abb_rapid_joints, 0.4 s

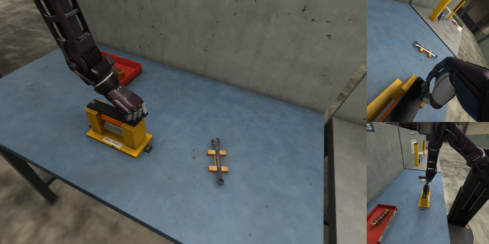R joints -21 130 -77 126 -96 26 0, 5 -500 131, 0 0 -100, -97 -26 0, 4, tips 14 27 90, 15 49 92, 5 38 52, -8 35 47, -18 35 43. Torso joints 741. Base. Camera -327 -205 573, 34 -60 -72, -84 -54 5
MoveAbsJ [-21.2,130.1,-77.2,126.0,-96.3,25.6,0.0], vmax, fine, tool0;
g_MoveTo 3.6;
Set_thumb [14.4,27.3,90.1];
Set_index [15.5,48.8,91.5];
Set_middle [5.3,38.1,52.5];
Set_ring [-8.5,34.9,46.8];
Set_little [-18.3,35.2,42.6];
Set_torso [740.9];
Set_base [0.0,0.0,0.0];

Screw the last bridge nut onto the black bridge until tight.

MoveAbsJ [-7.1,125.0,-81.6,111.2,-51.3,43.8,-17.3], vmax, fine, tool0;
g_MoveTo 0.0;
Set_thumb [15.6,32.7,87.8];
Set_index [16.3,43.5,88.6];
Set_middle [5.3,38.2,52.4];
Set_ring [-8.6,35.1,46.7];
Set_little [-18.0,35.2,42.5];
Set_torso [739.9];
Set_base [0.1,0.0,0.0];
